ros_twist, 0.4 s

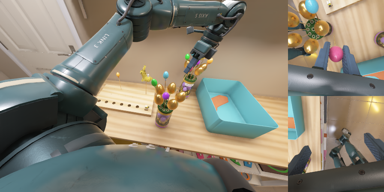R 409 -378 484, -1 0 -100, -70 -72 1, 110. L 537 124 363, -16 24 -96, 98 -11 -19, 25. Base. Head 37 46. Camera 94 48 599, 56 42 -72, 60 -80 0

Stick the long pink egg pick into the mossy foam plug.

right_twist: {linear: {x: 0.000, y: 0.000, z: 0.000}, angular: {x: 0.00, y: 0.00, z: 0.00}}
right_gripper: {position: 0.110}
left_twist: {linear: {x: -0.061, y: -0.042, z: 0.013}, angular: {x: 0.07, y: 0.05, z: 0.12}}
left_gripper: {position: 0.022}
cmd_vel: {linear: {x: 0.000, y: 0.000}, angular: {z: 0.000}}
head: {pan: 0.00, tilt: 0.00}
